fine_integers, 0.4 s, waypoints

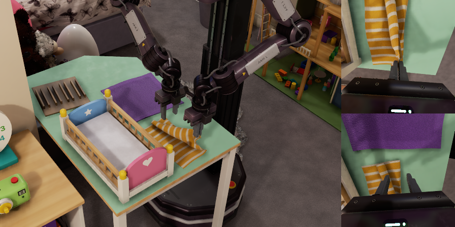R 233 73 793, 0 0 -100, -100 0 0, 45. L 235 240 820, 4 0 -100, -100 0 -4, 3. Base. Camera 1088 1102 1964, -48 -58 -66, -79 62 4
23269,7297,79332,22177,-22228,22,4484,23532,23958,82002,-22057,21983,-354,253,0,0,0

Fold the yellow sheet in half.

23332,7301,79320,22181,-22238,13,4484,27650,25707,79252,-21363,21283,-1875,395,4,1,1
